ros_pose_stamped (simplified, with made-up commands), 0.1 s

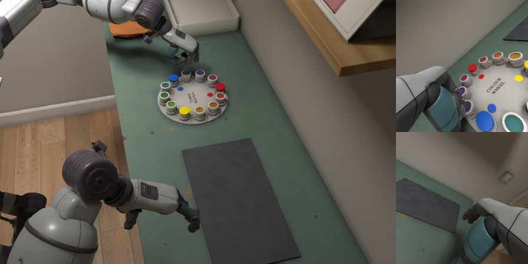R 678 -307 228, 0 0 -100, 100 0 0, 119, tips 21 -14 152, 30 130 154, 6 130 155. L 761 440 64, 3 0 -100, -100 8 -3, 0, tips 29 -53 100, 26 -58 153, 8 -54 93. Base. Camera 732 -805 1088, 4 67 -74, 100 -6 0
right_pose: {position: {x: 0.6777, y: -0.3071, z: 0.2282}, orientation: {x: 0.707, y: 0.707, z: 0.002, w: 0.001}}
right_gripper: {position: 0.1190}
right_thumb: {thumb_x: 0.0214, thumb_y: -0.0137, thumb_z: 0.1519}
right_index: {index_x: 0.0301, index_y: 0.1296, index_z: 0.1536}
right_middle: {middle_x: 0.0057, middle_y: 0.1303, middle_z: 0.1545}
left_pose: {position: {x: 0.7615, y: 0.4396, z: 0.0635}, orientation: {x: -0.677, y: 0.736, z: -0.009, w: 0.010}}
left_gripper: {position: 0.0000}
left_thumb: {thumb_x: 0.0294, thumb_y: -0.0532, thumb_z: 0.1003}
left_index: {index_x: 0.0261, index_y: -0.0580, index_z: 0.1529}
left_middle: {middle_x: 0.0083, middle_y: -0.0541, middle_z: 0.0930}
base: {forward: 0.0000, left: 0.0000, turn_left: 0.000}

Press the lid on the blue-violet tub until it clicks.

right_pose: {position: {x: 0.6805, y: -0.3061, z: 0.2267}, orientation: {x: 0.707, y: 0.707, z: 0.000, w: 0.000}}
right_thumb: {thumb_x: 0.0212, thumb_y: -0.0135, thumb_z: 0.1519}
right_index: {index_x: 0.0302, index_y: 0.1296, index_z: 0.1539}
left_pose: {position: {x: 0.7613, y: 0.4397, z: 0.0471}, orientation: {x: -0.676, y: 0.737, z: -0.001, w: 0.004}}
left_thumb: {thumb_x: 0.0296, thumb_y: -0.0551, thumb_z: 0.0996}
left_index: {index_x: 0.0258, index_y: -0.0610, index_z: 0.1537}
left_middle: {middle_x: 0.0083, middle_y: -0.0541, middle_z: 0.0929}
base: {forward: 0.0001, left: -0.0001, turn_left: 0.000}
